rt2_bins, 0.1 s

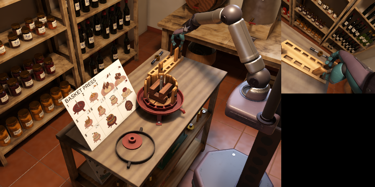R 643 -174 158, 0 1 -100, 100 3 0, 29, tips 15 25 125, 23 69 125, 6 69 125, -10 40 66, -21 39 60. Base. Camera -141 1279 1119, 46 -61 -65, -80 -60 0

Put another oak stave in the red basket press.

0 128 128 128 128 128 128 178 128 128 128 128 128 128 128 128 128 128 128 128 128 128 128 128 128 128
